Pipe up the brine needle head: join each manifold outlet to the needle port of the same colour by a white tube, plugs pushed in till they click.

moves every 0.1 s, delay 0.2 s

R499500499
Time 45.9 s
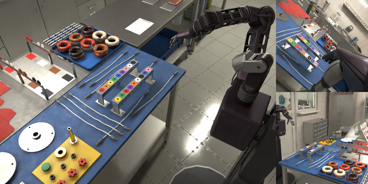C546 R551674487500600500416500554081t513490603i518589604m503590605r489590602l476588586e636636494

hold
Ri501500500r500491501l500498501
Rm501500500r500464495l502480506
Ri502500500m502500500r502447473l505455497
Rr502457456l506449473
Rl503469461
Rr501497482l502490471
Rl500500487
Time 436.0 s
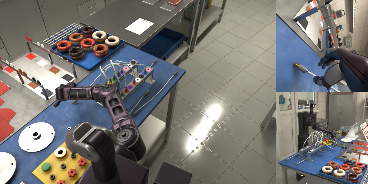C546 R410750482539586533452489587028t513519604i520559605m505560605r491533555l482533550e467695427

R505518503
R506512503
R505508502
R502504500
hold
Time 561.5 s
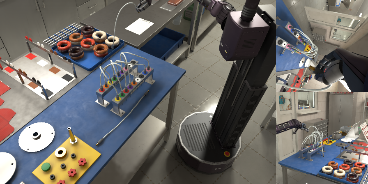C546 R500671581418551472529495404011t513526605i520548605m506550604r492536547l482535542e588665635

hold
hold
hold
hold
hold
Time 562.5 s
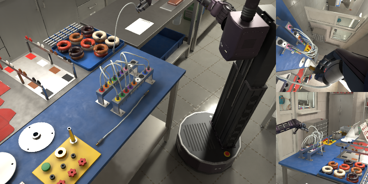C546 R500671581418551472529495404011t513526605i520548605m506550604r492536547l482535542e588665635

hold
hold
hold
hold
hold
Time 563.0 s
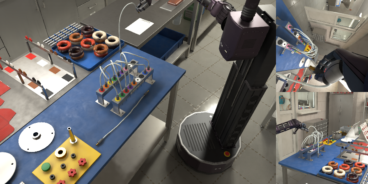C546 R500671581418551472529495404011t513526605i520548605m506550604r492536547l482535542e588665635

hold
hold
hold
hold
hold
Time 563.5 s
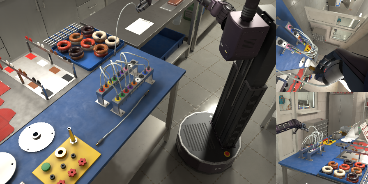C546 R500671581418551472529495404011t513526605i520548605m506550604r492536547l482535542e588665635

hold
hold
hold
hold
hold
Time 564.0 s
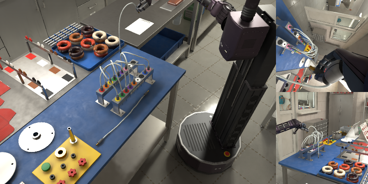C546 R500671581418551472529495404011t513526605i520548605m506550604r492536547l482535542e588665635

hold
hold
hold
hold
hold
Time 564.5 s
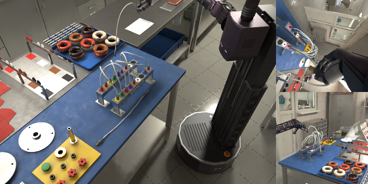C546 R500671581418551472529495404011t513526605i520548605m506550604r492536547l482535542e588665635

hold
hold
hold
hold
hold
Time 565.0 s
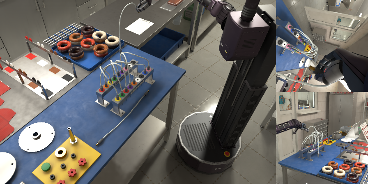C546 R500671581418551472529495404011t513526605i520548605m506550604r492536547l482535542e588665635

B502503499
B510511497
B521522493
B531533490
B537541488
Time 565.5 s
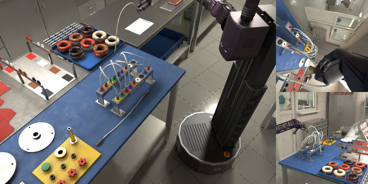C546 R500671581418550473529495404011t513526605i520548605m506550604r492536547l482535542e587665633

B540545488
B539543488
B535538489
B528530491
B518519494
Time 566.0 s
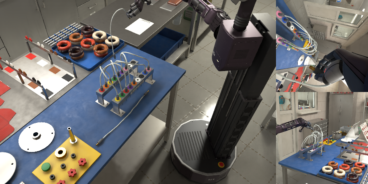C546 R485671562417551476525495403011t513526605i520548605m506550604r492536547l482535542e576665613

hold
hold
hold
hold
hold
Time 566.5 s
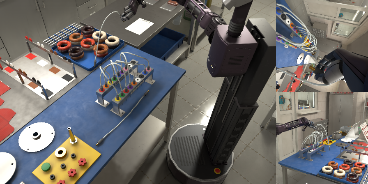C546 R479671557417551478523495403011t513526605i520548605m506550604r492536547l482535542e571665605

hold
hold
hold
hold
R501499498
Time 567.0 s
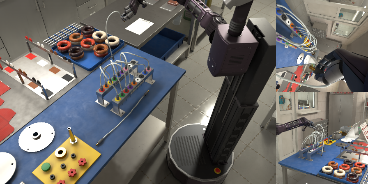C546 R479672557417551478523495403011t513526605i520548605m506550604r492536547l482535542e570665605

hold
hold
hold
hold
hold
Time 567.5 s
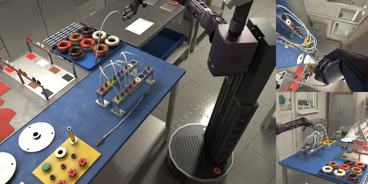C546 R479671557417551478523495403011t513526605i520548605m506550604r492536547l482535542e570665605

R498500496
R494500491499500501500
R487500484
R481501477498501501500
R474502467498501500500
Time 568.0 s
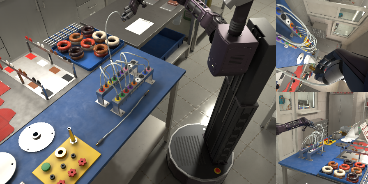C546 R479672556417550477523495403011t513526605i520548605m506550604r492536547l482535542e569665605

R470503459498501499500
R468504450500501496500t502518493m499492496
R468506443503502494500t502521492i498490496m499491496
R470508438505502491500t503523491i498489495m499490495
R474509437507502489500t503524491i498488495
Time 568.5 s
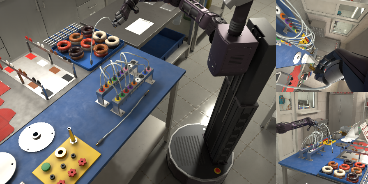C546 R466673540417551477522492403011t513526605i520548605m505550604r492536547l482535542e556662595

R480512444507502488500
R484516452506502490500
R489521464505502492500
R492525474504502495500
R496528484t503520492i497490496m499491495
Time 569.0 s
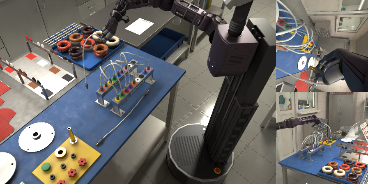C546 R454679513427567485518498402010t512526605i521548605m505550604r492536547l482535542e539656571

R499529492t502516495i498492497m500493497
R501526497500500501500
R502521499
R502514499t502517494m499493496
R502508498500500501500
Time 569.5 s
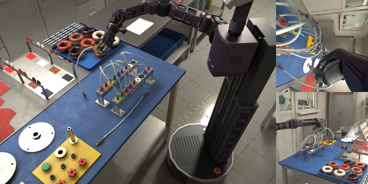C546 R452692506430571489516500401011t512526605i520548605m505550605r492536547l482535542e535660564

R501503499
hold
hold
hold
hold
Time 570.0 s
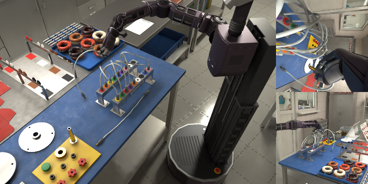C546 R452697506429570488516500401011t512526605i521548605m505550604r492536547l482535542e535662565

hold
R502499499
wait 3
R502500502500498501500
R504503506500496502500
R506508515499493504500
R509512523498490506500
R511517532497486509500
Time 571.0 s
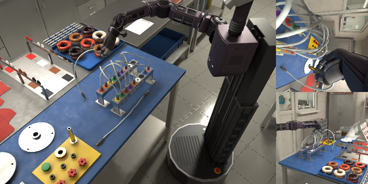C546 R452698508429569486519500402011t512526605i521548605m505550604r492536547l482535542e535663567

R513519537497483511500
R515522540496481511500t503518494i497490496
R518524541495482512500
R520527539494484512500t503520492i497489495m500492496
R523527536493487512500t503523491i498488495m500491496
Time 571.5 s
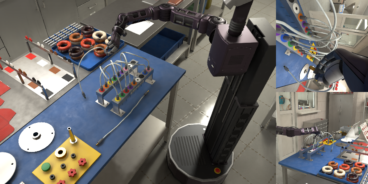C546 R458706524425556464543500410011t513526605i520548605m505550604r492536547l482535542e540676579

R526528532493489512500t503524490i498487494m500490495
R529530530492491512500t502516495i499490496m500493497
R529528524493492511500e522520517
R529524518493494509500
R528518510495495507500
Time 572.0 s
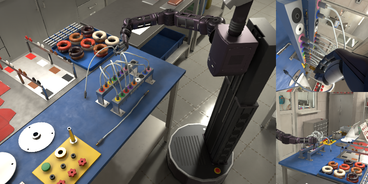C546 R469719540425535444560500420011t513526604i519549605m505550604r492536547l482535542e550691589

R528514503496497505500
R527508495
R526503489499499501500
R523501487
R518500489
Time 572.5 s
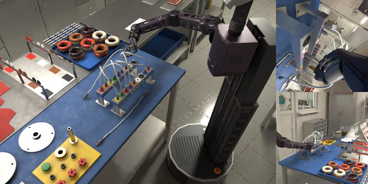C546 R482726543426525438564500423011t513525605i520548605m506550604r492536547l482535542e560696597

R513500492
R508500494
R504500497
hold
hold
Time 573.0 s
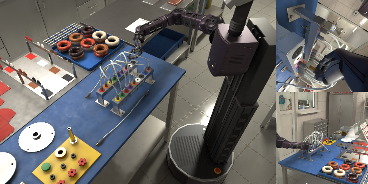C546 R489727539426525437565500424011t513525605i520548605m506550604r492536547l482535542e566695601

hold
hold
R501505498498500500500
R501512498496500501500
R501519498495500501500
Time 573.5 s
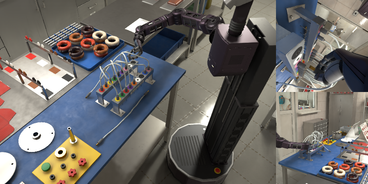C546 R489727539426524437565500424011t513525605i520548605m506550604r492536547l482535542e566695601

R500521498495500501500
R500518498
R501513499
R501507499
R501505499
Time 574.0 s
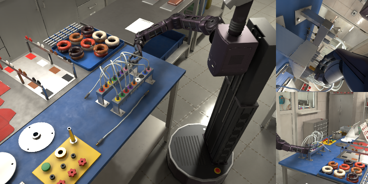C546 R488735538426519435565495424011t513525605i520548605m506549604r492536547l482535542e565701598

hold
Rt501517494i498491497m499494497
hold
hold
R500502499t502523491i498487495m500490495
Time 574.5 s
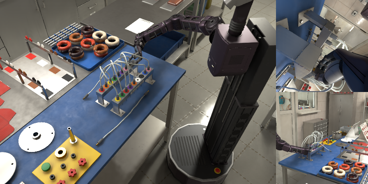C546 R488737538426519436565495424011t512526604i519549605m505550604r492536547l482535542e565702597

R500504499t503525490i498486494m500489495
R500507499t503526490i498485494m499488495
R500509500t504529487i497484493m499486493
R499510500t506532485i497483492m499484492
R498510501t508535482i497481491m498483490
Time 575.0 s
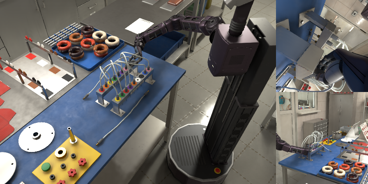C546 R489738538426519435565495424010t510526604i520548605m505550605r492536547l482535542e564703597

Rt511535482i501480490m498483490
Ri500480490
R499505500i497481491
hold
hold
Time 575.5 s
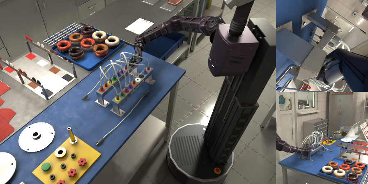C546 R489739538426519435565495424009t509527604i519548605m505550605r492536547l482535542e564704596

hold
R499503500t506519493i498490496m500491495
R499502500t501500500i499500500m500499500
R499500499t500498500i500502500m500502500
R499499499t500496500i500504500m500504500
Rt502496500i500506500m500505500r500500501l500500501
Rt503498500i500506500m500505500r500498505l500499503
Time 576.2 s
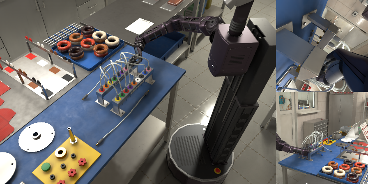C546 R488740538426519435565495424013t508525604i519550605m504551605r492536547l482535542e564704596

Rt503500500i501504500m501502500r500499504l501498505
R501498499t503501500i501501500r500498506l500499503
R501496499501500500500r500499504
R500492499502500500500r500499504l500500501
R498486498504500500500r500500502
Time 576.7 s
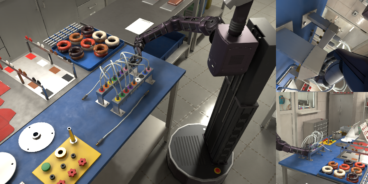C546 R488739538426519436565495424021t511522604i520556605m505556605r492535552l482533546e564704596

R497481497505500500500l500500501
R497482496505500500500l500500501
R497487496l500500501
R498493497l501499502
hold
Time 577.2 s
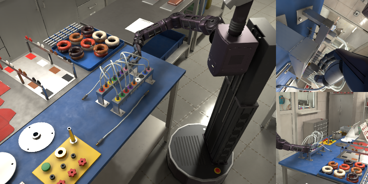C546 R487733538426523437565500424021t512523604i520556605m506556605r492534555l482534548e564700598

hold
Rt500504500i500495500m500496500l500500501
hold
Rt500504500i500495500m500496500
Rt500504500i500495500m500496500
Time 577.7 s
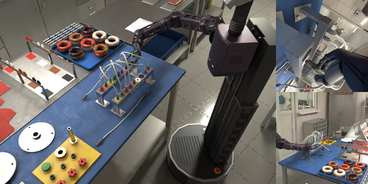C546 R486732537426524437565500424017t513524604i520553605m506554605r492534555l482533550e564699598

Rt500504500i500495500m500496500
Rt500504500i500494500m500496500
Rt500504500i500494500m500496500
Rt500504500i499498499m500496500
Rt500504500i499500499m500495500
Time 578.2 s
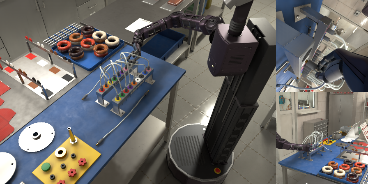C546 R486732537426524437565500424004t513530604i521546606m506548605r492534555l482533550e564699598

Rt500505500m500495500
Rt500506500m500494500
Rt500504500
Rt500510497i499494499m499494497l500500499
Rt501517494i498491498m498491495r500500498l500500498
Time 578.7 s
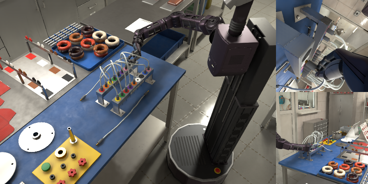C546 R487732537426524437565500424002t513531606i520547606m506545607r492534555l482533550e564699598

Rt502521492i498489497m498489494l501500498
Rt502522491i498489496m499488494r500500497l501500498
Rt502522491m499488494l501500498
Rr500500498
Rr500500498l500500498
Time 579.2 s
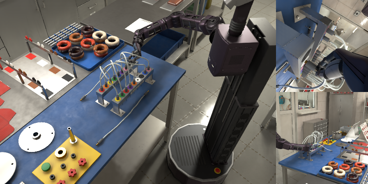C546 R487732537426524437565500424000t514533605i521544606m507544607r492534553l483533548e564699598

Rm502488494r500500498
Rr500500498l500500498
Rr500500498
Rr500501498l500501498
hold
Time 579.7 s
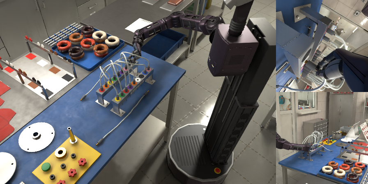C546 R487732537426524437565500424000t513534605i521545606m503544607r492533550l482533545e564699598

R500502499
R500504500r499501499l500501499
R500507500
R500511501
R500514501501500499500r500501499l500501500
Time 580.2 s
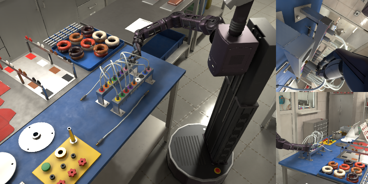C546 R487732537426523437565500424000t513534605i521545606m503544607r492535548l482534543e564699598

R500517502
R499519502i497489495
R499521503
R498519502
hold
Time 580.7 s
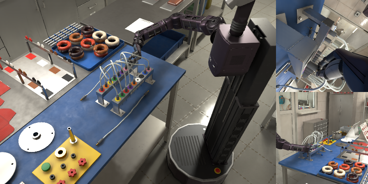C546 R487734537426522437565500424000t511533605i521545606m503543606r492536547l482535543e563700597

hold
hold
hold
hold
hold
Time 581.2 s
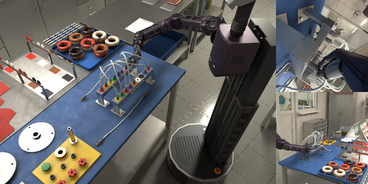C546 R487734538426522436565500424000t511534605i521545606m503542606r492536547l482535543e563701596

hold
hold
hold
R499514502t503517493i498491497m501492495r500500501
R499512501t502504497i499501499m501502498r500499503l500500501
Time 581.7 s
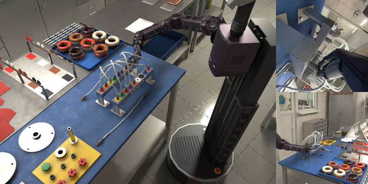C546 R487734538426522436565500424000t511534605i521545606m503542606r492536547l482535543e563701596

R500508501t502490499i500511499m502514499r500498507l501497504
R501502501t503485500i501515500m502517500r500499504l501498504
R502496500t503484501i501515500l500499503
R502488498t500491500r500500502l500500502
R503490497t500497500i499501500r500499503
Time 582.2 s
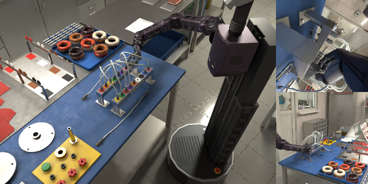C546 R487735538426524437565500424020t513524604i520557606m505556605r492534552l482533547e564701597

R503494498i500499500
Rt500501500l500500501
R502499501i500499500l500500501
R505497503l500500501
R509494506l500500501
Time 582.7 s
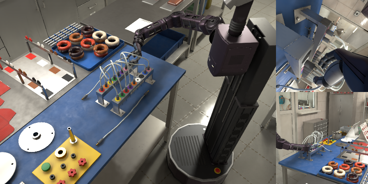C546 R487732538426524437565500424029t513519604i520560605m505560606r492533555l482533548e564699598

R513488510500502500500
R515482515499505500500
R516473521498511499500
R515464525497517499500
R513454529496525499500
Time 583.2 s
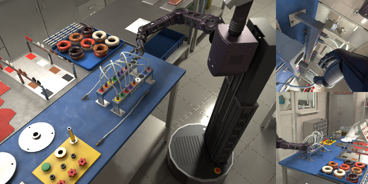C546 R492727543424524440562500421028t513519604i520560605m505560606r492533555l482533550e570695603

R511447532495531499500
R510444534494535499500
R508442534494536500500
R507443534495535501500
R506445533495534501500
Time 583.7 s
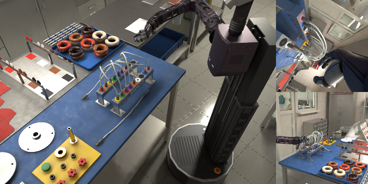C546 R497704560405523479519492402028t513519604i520560605m505560606r492533555l482533550e591679613

R506451531495532501500e529502501
R505459526495527501500e520508501
R502469520497520502500e510504500
R501479511498513501500e503502500
R500489504
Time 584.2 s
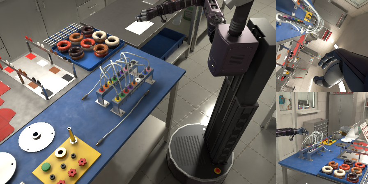C546 R500680576406521527469484406028t513519604i520560605m505560606r492533555l482533550e607672614

hold
R499499500
hold
hold
R500500498500501500500 B500501500
